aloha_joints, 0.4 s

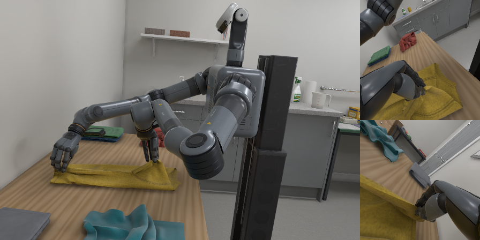R joints 61 20 -60 65 88 -40 -46, 659 114 839, 21 21 -96, 12 97 23, 0, tips 15 38 124, 24 50 125, 6 49 125, -13 48 121. L joints 26 61 -44 142 80 -70 -10, 325 62 885, -22 7 -97, -7 99 8, 0, tips 16 -39 124, 24 -52 125, 6 -51 125, -13 -48 121. Torso joints 636. Base. Camera 277 1073 1277, -4 -97 -22, -100 2 9
[0.454, 1.069, -0.760, 2.475, 1.399, -1.225, -0.174, 0.00, 0.016, -0.039, 0.124, 0.024, -0.052, 0.125, 0.006, -0.051, 0.125, -0.013, -0.048, 0.121, 1.071, 0.341, -1.052, 1.130, 1.532, -0.695, -0.806, 0.00, 0.015, 0.038, 0.124, 0.024, 0.050, 0.125, 0.006, 0.049, 0.125, -0.013, 0.048, 0.121, 0.636, 0.000, 0.000, 0.000]

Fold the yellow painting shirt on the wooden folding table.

[0.508, 0.929, -0.891, 2.406, 1.258, -1.223, -0.107, 0.00, 0.023, -0.081, 0.099, 0.022, -0.025, 0.111, 0.006, -0.039, 0.118, -0.013, -0.048, 0.121, 1.027, 0.360, -1.003, 1.124, 1.593, -0.701, -0.914, 0.00, 0.024, 0.079, 0.100, 0.022, 0.024, 0.111, 0.006, 0.035, 0.117, -0.012, 0.048, 0.121, 0.636, 0.000, 0.000, 0.000]
